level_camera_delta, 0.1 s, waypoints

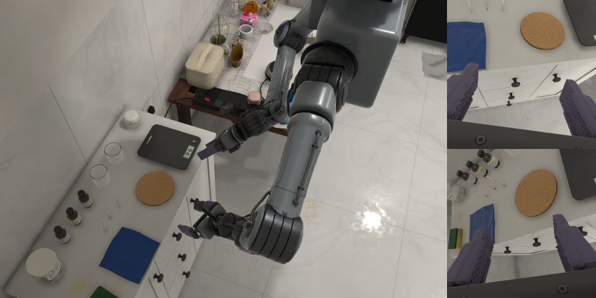R -75 1226 856, -79 61 -9, 30 51 80, 70. L -108 1233 610, -60 65 48, 63 0 78, 94. Base. Camera 1784, -1 82 58, 100 1 0

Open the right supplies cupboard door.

R500518500500500500500 L500518500500500500500 B500500500
